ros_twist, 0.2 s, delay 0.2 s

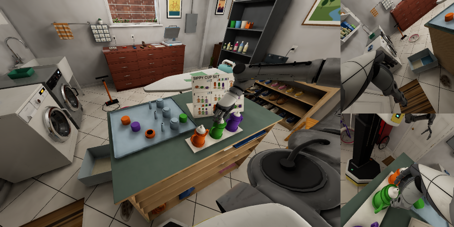R 415 -506 143, 1 1 -100, -11 99 1, 46, tips 14 20 134, 26 82 135, 6 82 135, -11 43 71. L 425 523 251, 0 0 -100, -100 0 0, 104, tips 9 10 133, 25 -112 135, 6 -113 135, -11 -113 131. Base. Head -27 40. Camera 129 -39 578, 68 -35 -65, -45 -89 0

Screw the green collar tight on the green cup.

right_twist: {linear: {x: 0.000, y: 0.000, z: 0.000}, angular: {x: 0.01, y: 0.00, z: 1.95}}
right_gripper: {position: 0.045}
right_thumb: {thumb_x: 0.000, thumb_y: 0.000, thumb_z: 0.000}
right_index: {index_x: 0.000, index_y: 0.000, index_z: 0.000}
right_middle: {middle_x: 0.000, middle_y: 0.000, middle_z: 0.000}
right_ring: {ring_x: 0.000, ring_y: 0.000, ring_z: 0.000}
left_twist: {linear: {x: 0.000, y: 0.000, z: 0.000}, angular: {x: 0.00, y: 0.00, z: 0.00}}
left_gripper: {position: 0.104}
left_thumb: {thumb_x: 0.000, thumb_y: 0.000, thumb_z: 0.000}
left_index: {index_x: 0.000, index_y: 0.000, index_z: 0.000}
left_middle: {middle_x: 0.000, middle_y: 0.000, middle_z: 0.000}
left_ring: {ring_x: 0.000, ring_y: 0.000, ring_z: 0.000}
cmd_vel: {linear: {x: 0.000, y: 0.000}, angular: {z: 0.00}}
head: {pan: 0.00, tilt: 0.00}
